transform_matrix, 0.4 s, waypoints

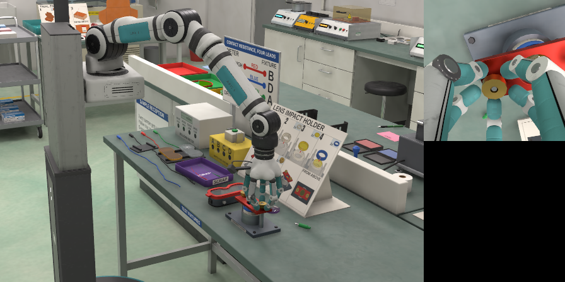R 394 -578 93, 0 0 -100, 89 46 0, 34, tips 0 -25 147, 23 -8 147, 15 20 147, -15 20 147, -23 -7 147. Base. Camera -374 -2093 861, 35 88 -32, 93 -36 2
matrix: -0.462 0.887 0.004 0.394 0.887 0.462 0.001 -0.578 -0.001 0.004 -1.000 0.093; gripper: 0.034; thumb: 0.000 -0.025 0.147; index: 0.023 -0.008 0.147; middle: 0.015 0.020 0.147; ring: -0.015 0.020 0.147; little: -0.023 -0.007 0.147
base: 0.000 0.000 0.000

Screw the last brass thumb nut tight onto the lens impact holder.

matrix: -0.968 0.250 -0.002 0.394 0.250 0.968 -0.004 -0.579 0.001 -0.004 -1.000 0.092; index: 0.024 -0.008 0.147; middle: 0.015 0.021 0.147; ring: -0.015 0.020 0.146
